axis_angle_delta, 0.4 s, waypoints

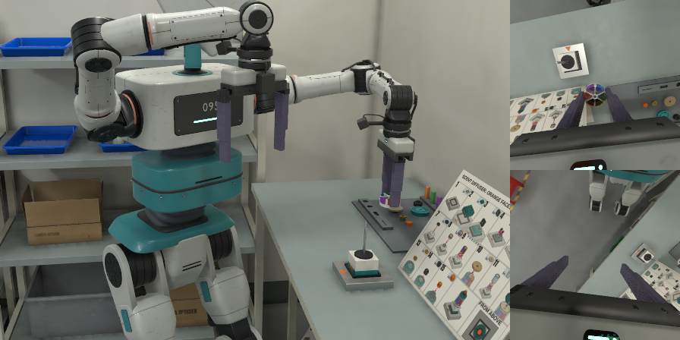R 431 -92 1166, 0 0 -100, 0 100 0, 128. L 435 355 961, 0 0 -100, -86 52 0, 50. Base. Camera 1350 -830 1514, -74 60 -31, 62 78 1

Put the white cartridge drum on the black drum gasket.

right rotation: 0.85 -0.52 -0.01 0.1
left position: 1.9 -9.4 3.8; rotation: -0.02 0.00 1.00 9.3; gripper: 4.0
base: 0.0 0.0 0.0
